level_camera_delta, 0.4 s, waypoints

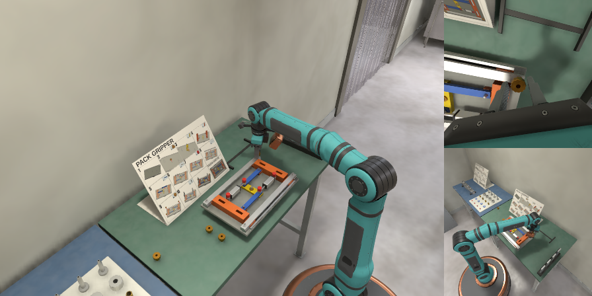R 145 1023 1213, 0 100 0, 25 0 97, 38. Base. Camera 1130, -1 63 77, 100 2 0

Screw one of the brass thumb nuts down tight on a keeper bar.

R500499501500380500500 B500500500
